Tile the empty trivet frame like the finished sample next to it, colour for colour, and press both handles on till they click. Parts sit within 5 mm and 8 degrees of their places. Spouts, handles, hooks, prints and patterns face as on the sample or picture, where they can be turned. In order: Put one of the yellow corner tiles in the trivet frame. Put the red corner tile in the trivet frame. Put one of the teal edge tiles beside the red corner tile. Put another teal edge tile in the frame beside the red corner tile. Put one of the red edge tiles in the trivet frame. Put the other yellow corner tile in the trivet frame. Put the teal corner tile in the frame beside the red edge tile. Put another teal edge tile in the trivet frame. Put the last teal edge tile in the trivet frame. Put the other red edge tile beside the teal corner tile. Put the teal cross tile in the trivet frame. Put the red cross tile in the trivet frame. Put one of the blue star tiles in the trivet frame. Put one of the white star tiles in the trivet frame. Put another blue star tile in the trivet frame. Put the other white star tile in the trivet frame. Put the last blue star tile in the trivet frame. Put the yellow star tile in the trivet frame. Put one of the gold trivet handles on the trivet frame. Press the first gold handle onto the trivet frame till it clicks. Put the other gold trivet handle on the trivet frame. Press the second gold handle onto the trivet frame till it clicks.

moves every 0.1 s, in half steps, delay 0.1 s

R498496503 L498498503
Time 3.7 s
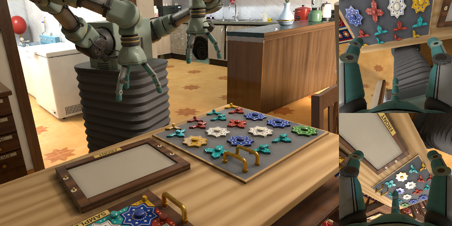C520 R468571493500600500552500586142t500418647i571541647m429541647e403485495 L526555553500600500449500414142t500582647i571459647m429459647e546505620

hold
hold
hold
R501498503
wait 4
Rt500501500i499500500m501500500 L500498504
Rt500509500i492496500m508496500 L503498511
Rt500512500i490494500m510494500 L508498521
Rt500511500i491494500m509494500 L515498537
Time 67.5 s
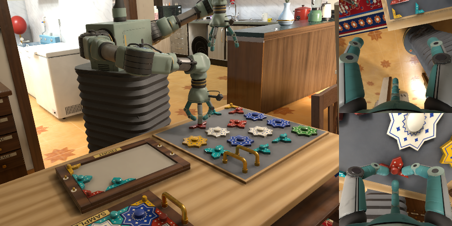C520 R525622542500600501413500451029t500477632i520511632m481511633e472548497 L556555618500600500449500414142t500582647i571459647m429459647e553510687

R497524501t500505500i494497500m505498500
Rt500503500i496498500m505498500
Rt500496500i497498500m504498500
Rt500499500i498499499m501499499
Rt500503498i495497497m504497497
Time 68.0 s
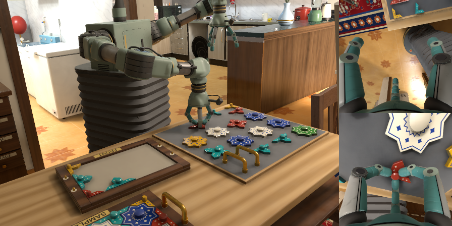C520 R525625542500600500413500452019t500481632i514508632m485508632e473549497 L556555618500600500449500414142t500582647i571459647m429459647e553510687

Rt500507497i492496495m507496495
Ri492496495m508496495
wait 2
R497490501
R497478498500502500500
R488454481500510500500
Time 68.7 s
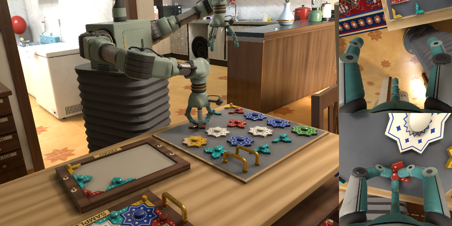C520 R525625542500600500413500451015t500484631i513507631m486508631e473549497 L556555618500600500449500414142t500582647i571459647m429459647e553510686

R479436462500524500500
R468438441500550500500
R460452427500572500500
R454472417500588500500
R452486413500594500500
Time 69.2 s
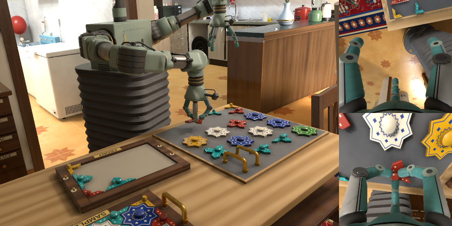C520 R521616534500600500404500472015t500484631i513507631m486508631e466544492 L556555618500600500449500414142t500582647i571459647m429459647e553510687

R453494411500596500500
R452496413500596500500
R452496413500596500500
R452498413499596502500
R452498413499596502500
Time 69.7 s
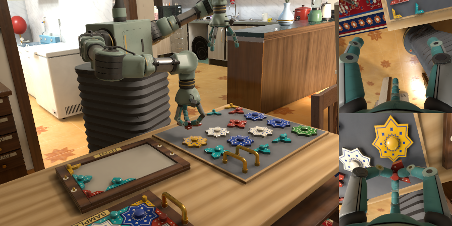C520 R512614516501600501407500538015t500484631i513507631m486508631e449546483 L556555617500600500449500414142t500582647i571459647m429459647e553510687

R453498411499596502500
R453498411498596499500
R453498411498596499500
R452496413500596500500
R452496413500596500500
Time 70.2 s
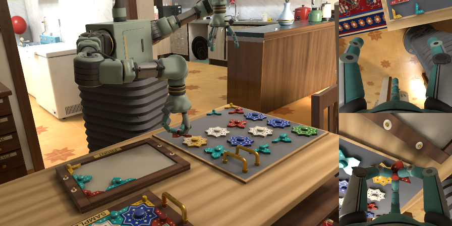C520 R502614496500600500457500590015t500484631i513507631m486508631e432549478 L556555617500600500449500414142t500582647i571459647m429459647e553510687

R453496414500598500500
R453498414499598502500
R453498414499596502500
R453498411497596501500
R452498413498596499500
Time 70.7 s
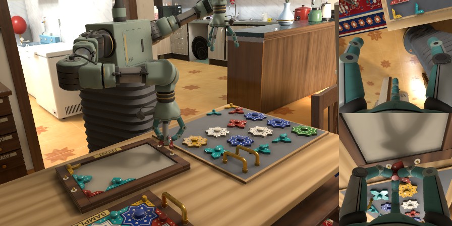C520 R492614478500600500524500597015t500484631i513507631m486508631e421550477 L556555617500600500449500414142t500582647i571459647m429459647e553510687

R453496414498596499500
R452498413500596500500i492498496m507497496
R453502414500592500500
R454514417500574500500
R458526426500552500500
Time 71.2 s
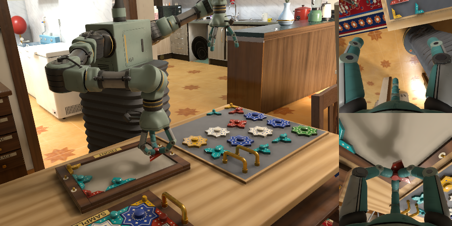C520 R483615460500600500579500561015t500484631i513507631m486508631e414552477 L556555617500600500449500414142t500582647i571459647m429459647e553510686

R471528448498528499500
R483524474
R495514492
hold
R501500503
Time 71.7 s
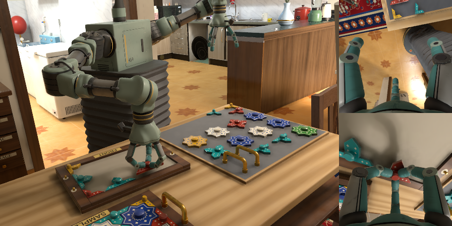C520 R479620452500600500588500547015t500484631i513507631m486508631e413554477 L556555617500600500449500414142t500582647i571459647m429459647e553510686

hold
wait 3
R500496504
R501496505500502500500
hold
R500496504
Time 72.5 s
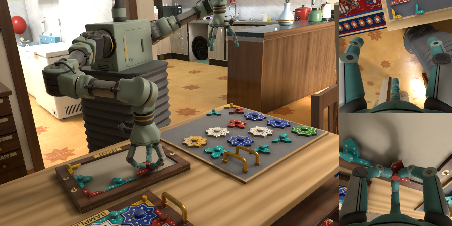C520 R479620452500600500588500547015t500484631i513507631m486508631e413554477 L556555617500600500449500414142t500582647i571459647m429459647e553510686

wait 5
R498498503
R497500505500502500500
R495506504
R498510503
R500512500500502500500
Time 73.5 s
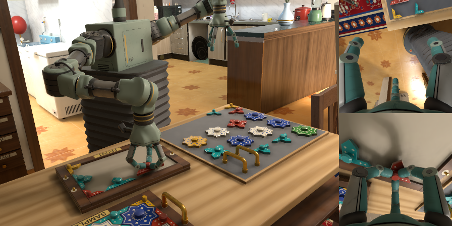C520 R479621452500600500589500546015t500484631i513507631m486508631e412554477 L556555617500600500449500414142t500582647i571459647m429459647e553510686

R504512498t500503498i494498497m506498497
R502508497t500501499i498499499m502499499
R502504497t500499500i501500500m499500500
Rt500498500i502501500m498501500
Rt500497500i503502500m497502500
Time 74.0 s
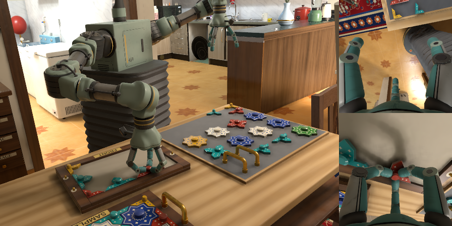C520 R479624452500600500589500545017t500483632i514508632m485508632e414555478 L556555617500600500449500414142t500582647i571459647m429459647e553510686

Rt500497500
Rm499501500
hold
hold
R501486503e509488501
R501474503
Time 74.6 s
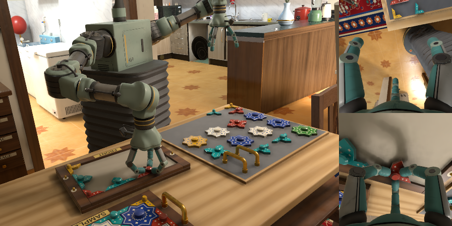C520 R479624451500600500589500545023t500480632i516509632m483510632e414555478 L556555617500600500449500414142t500582647i571459647m429459647e553510686

R499456502i501501500
R498448503m499500500
R498446503t500499501i502501501m499501501
R498452503
R499468502
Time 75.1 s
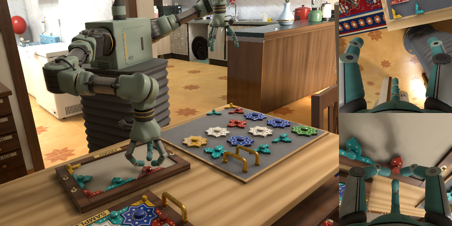C520 R479615452500600500589500545025t500479632i518510632m482510632e413550477 L556555617500600500449500414142t500582647i571459647m429459647e554509687

hold
R499492502
hold
hold
B502502504
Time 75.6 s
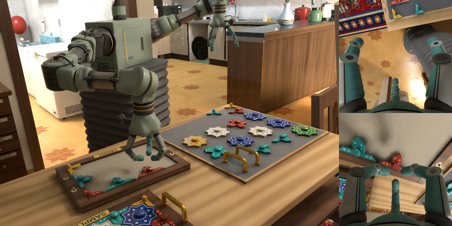C520 R479613451500600500589500545026t500479632i518510633m482511633e413549477 L556555617500600500449500414142t500582647i571459647m429459647e554509687

B506507515
B512515532
B518523548
B523529559
B526533566
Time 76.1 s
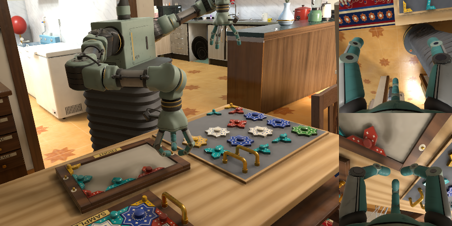C520 R505613460500600500584499554026t500479632i518510633m482511633e432549478 L563555633500600500458500409142t500582647i571459647m429459647e554509699

B527535569
B525533567
B522529560
B518523549
B513516534
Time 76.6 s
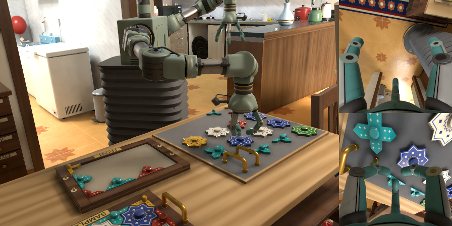C520 R564612494500600500568500574026t500479632i518510633m482511633e493549494 L577555676500600500482500402142t500582647i571459647m429459647e550509740

B506508517
hold
hold
hold
hold
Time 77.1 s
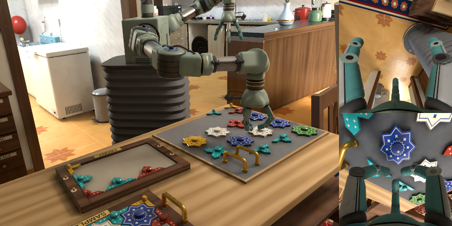C520 R569613497500600500565500576026t500479632i518510633m482511633e499549496 L577555680500600500485500401142t500582647i571459647m429459647e549509744

hold
hold
hold
hold
hold
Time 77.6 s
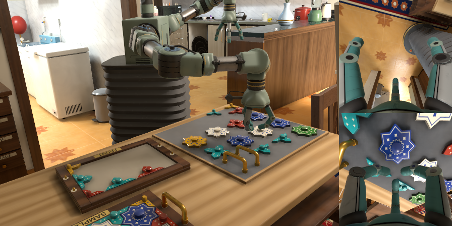C520 R570613498500600500565500576026t500479632i518510633m482511633e499549496 L578555680500600500485500401142t500582647i571459647m429459647e549509744

hold
hold
hold
E496500
E477498
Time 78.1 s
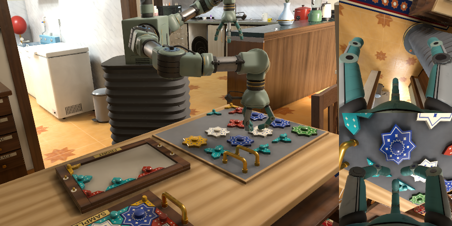C520 R570613498500600500565500576026t500479632i518510633m482511633e499549496 L578555680500600500485500401142t500582647i571459647m429459647e549509744

E446495
E413492
E391490
E388490
E405492
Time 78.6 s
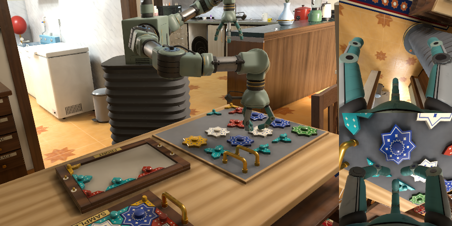C520 R570613498500600500565500576026t500479632i518510633m482511633e499549496 L577555680500600500485500401142t500582647i571459647m429459647e549509744

E438495
hold
hold
hold
hold
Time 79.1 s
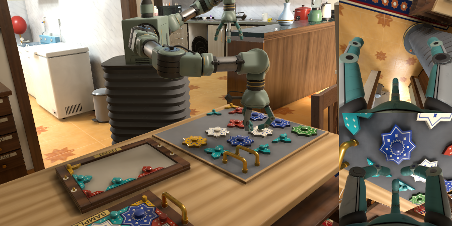C520 R570613498500600500565500576026t500479632i518510633m482511633e499549496 L578555680500600500485500401142t500582647i571459647m429459647e549509744

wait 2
R496496526500498500500
R496496557500492500500
R495496601500472500500
R495496636500450500500
R496498663500430500500
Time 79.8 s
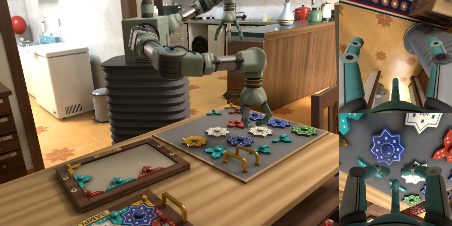C520 R570613510500600500556500583026t500479632i518510633m482511633e500550497 L577555680500600500485500401142t500582647i571459647m429459647e549509744

R494498676500420500500
R493498681500414500500
R493496681500414500500
R493496681502412501500
R494496682502412501500
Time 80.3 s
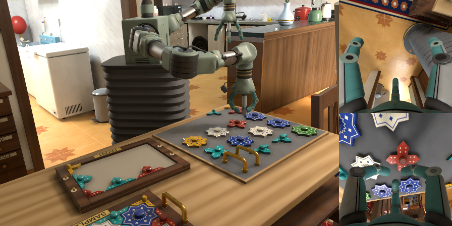C520 R569613546500600499501501600026t500479632i518510633m482511633e513552503 L578555680500600500485500401142t500582647i571459647m429459647e549509744

R493496681502412501500
R493496681500414500500
R493498679500414500500
R493502673500420500500
R494510648502440501500
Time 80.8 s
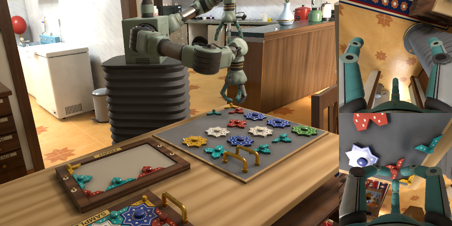C520 R568613583500600499443501582026t500479632i518510633m482511633e534552521 L578555681500600500485500401142t500582647i571459647m429459647e549509744

R493518617502462501500
R496518572
R496514534
hold
R498504501
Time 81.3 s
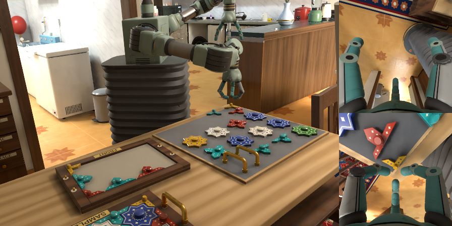C520 R567616598500600500430500572026t500479632i518510633m482511633e542555533 L578555681500600500485500401142t500582647i571459647m429459647e549509744

hold
hold
hold
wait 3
R497498495
hold
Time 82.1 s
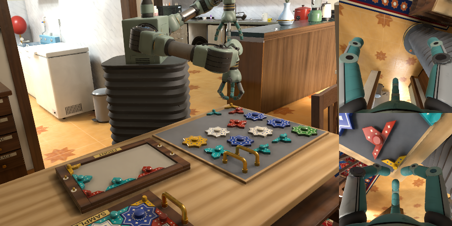C520 R568616598500600500431500572026t500479632i518510633m482511633e542555533 L578555681500600500485500401142t500582647i571459647m429459647e549509744

hold
hold
hold
R496514499
R496528499
R496542499
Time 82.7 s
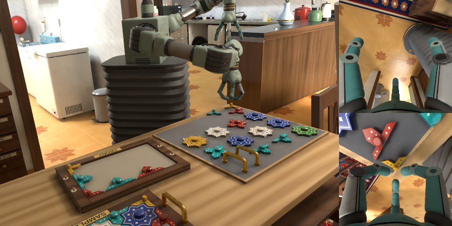C520 R567618598500600500431500572026t500479632i518510633m482511633e541557532 L578555681500600500485500401142t500582647i571459647m429459647e549509744

R496542499t500504500i496498500m504498500
R496534499t500505500i491495500m509495500
R498524499t500505500i496498500m504497500
R498512499t500504500i495497500m505497500
Rt500504500i497498500
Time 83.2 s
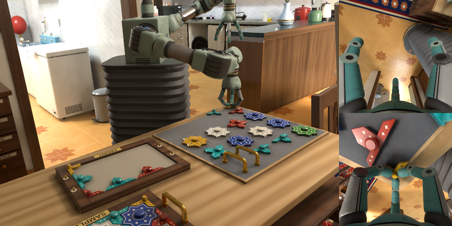C520 R567625598500600500431500572013t500485632i512507632m488507633e541561533 L578555681500600500485500401142t500582647i571459647m429459647e549509744

hold
Rt500500499i498499498m502499498
Rt500502497i495497496m505497496
Rt500505496i492496494m508495494
hold
hold
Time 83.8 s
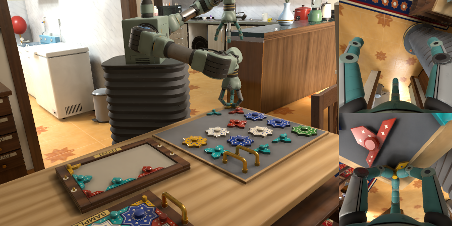C520 R567625598500600500431500572009t500486631i510506631m490506631e541561533 L578555681500600500485500401142t500582647i571459647m429459647e549509744

R496490499
R497476495
R494454477
R491436452
R480440405
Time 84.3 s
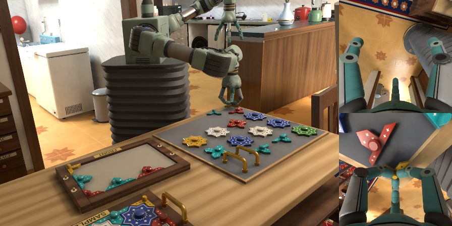C520 R567620595500600500430500572009t500486631i510506631m490506632e540557530 L578555681500600500485500401142t500582647i571459647m429459647e549509744

R471452364500502500500
R457472335500504500500
R447486324500504500500
R435494325500504500500
R425498330500504500500
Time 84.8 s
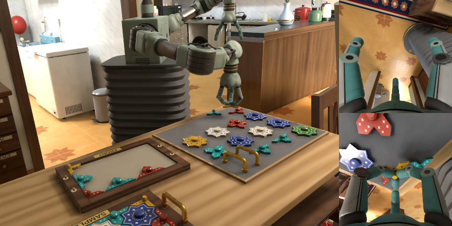C520 R559614564500600501432500573009t500486631i510506631m490506632e518550507 L577555680500600500485500401142t500582647i571459647m429459647e549509744

R411498336498504499500
R401498342498504499500
R387496352498504499500
R376496361499504502500
R364496373499504502500
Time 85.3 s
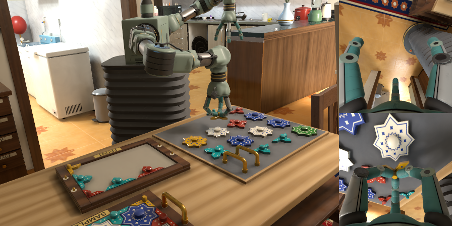C520 R539614532501600500434500575009t500486631i510506631m490506632e482545491 L577555680500600500485500401142t500582647i571459647m429459647e549509744

R355498382499504502500i494496496
R345498396498504499500
R338496406498506499500e308458523
R331496421
R328496433499506502500
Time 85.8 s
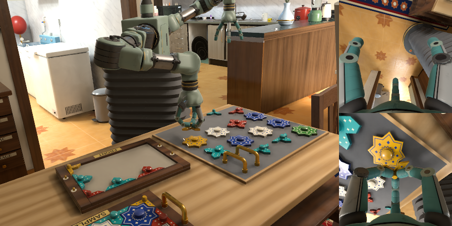C520 R508614510501600500436501577009t500486631i510506631m490506632e442537493 L577555680500600500485500401142t500582647i571459647m429459647e549509744

R325500444
R326504453499504502500e342456583
R351514469e373470577
R383524480
R430528490
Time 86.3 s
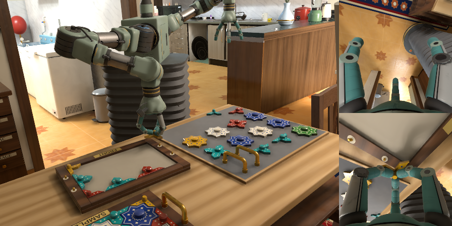C520 R478616501500600500438500579009t500486631i510506631m490506632e416529505 L577555680500600500485500401142t500582647i571459647m429459647e549509743

R466524496
R488514499
hold
R498502501
hold
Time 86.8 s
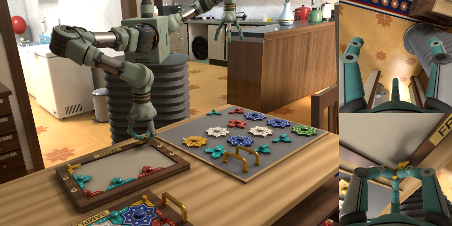C520 R472620500500600500438500579009t500486631i510506631m490506632e410529509 L578555680500600500485500401142t500582647i571459647m429459647e549509743

hold
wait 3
R499496502
R501496504
hold
hold
